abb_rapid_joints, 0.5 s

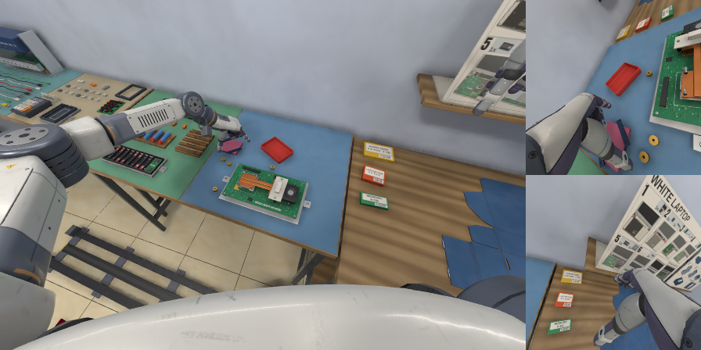R joints 136 82 -100 120 -106 115 -103, 410 -450 366, 0 0 -100, 62 -79 0, 96, tips 15 -12 123, 21 106 124, 4 106 125, -13 107 122, -28 104 102. L joints 80 26 -96 68 110 -45 -40, 649 56 46, 2 -3 -100, -35 94 -3, 71, tips 15 12 123, 15 -106 124, 6 -44 74, -10 -40 66, -22 -39 59. Torso joints 681. Base. Head -5 54. Camera 123 -6 563, 59 -5 -81, -9 -100 0
T_ROB_R: MoveAbsJ [136.0,82.0,-99.6,120.2,-105.8,114.7,-102.9], vmax, fine, tool0;
T_ROB_R: g_MoveTo 96.0;
T_ROB_R: Set_thumb [15.0,-12.0,123.1];
T_ROB_R: Set_index [21.1,105.6,124.2];
T_ROB_R: Set_middle [4.0,106.3,125.3];
T_ROB_R: Set_ring [-12.5,106.7,121.6];
T_ROB_R: Set_little [-28.1,104.4,102.2];
T_ROB_L: MoveAbsJ [80.5,26.4,-95.6,67.5,109.8,-44.9,-40.1], vmax, fine, tool0;
T_ROB_L: g_MoveTo 71.2;
T_ROB_L: Set_thumb [14.8,11.6,123.2];
T_ROB_L: Set_index [15.2,-105.7,123.7];
T_ROB_L: Set_middle [6.3,-43.7,74.1];
T_ROB_L: Set_ring [-9.7,-40.0,65.6];
T_ROB_L: Set_little [-21.6,-39.2,59.1];
Set_torso [681.3];
Set_base [0.0,0.0,0.0];
Set_head [-5.1,53.9];

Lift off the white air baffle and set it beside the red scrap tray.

T_ROB_L: MoveAbsJ [80.3,25.8,-94.9,69.6,110.1,-46.7,-42.1], vmax, fine, tool0;
T_ROB_L: g_MoveTo 44.4;
T_ROB_L: Set_thumb [15.0,-7.2,119.3];
T_ROB_L: Set_index [15.2,-86.3,119.5];
T_ROB_L: Set_middle [6.3,-43.8,73.5];
T_ROB_L: Set_little [-21.1,-39.1,58.7];
Set_base [0.1,0.1,0.0];
